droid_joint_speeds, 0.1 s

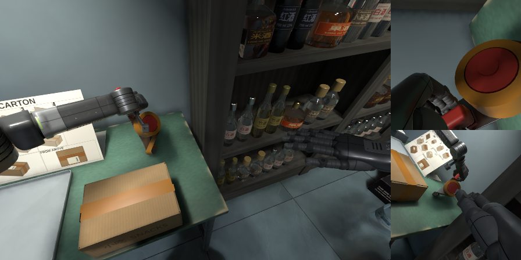R joints 50 100 -50 126 139 -42 -57, 345 -272 1011, 16 30 -94, 44 83 34, 29, tips 55 104 75, 27 143 97, 4 154 102, -18 145 98, -40 123 85. L joints 88 42 -95 85 35 -60 12, 659 309 921, 31 66 -69, -86 50 10, 16, tips 12 -31 124, 19 -61 124, 4 -61 126, -13 -61 120, -29 -60 109. Torso joints 270. Base. Head 3 41. Camera 105 4 1364, 72 4 -69, 6 -100 0

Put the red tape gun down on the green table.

[0.00, 0.00, 0.00, 0.00, 0.00, 0.00, 0.00, 0.69, 0.000, 0.000, 0.000, 0.000, 0.000, 0.000, 0.000, 0.000, 0.000, 0.000, 0.000, 0.000, 0.000, 0.000, 0.000, -0.08, -0.18, 0.15, -0.36, 0.35, -0.16, 0.20, 0.99, 0.000, 0.000, 0.000, 0.000, 0.000, 0.000, 0.000, 0.000, 0.000, 0.000, 0.000, 0.000, 0.000, 0.000, 0.000, 0.000, 0.000, 0.000, 0.00, 0.00, 0.00]
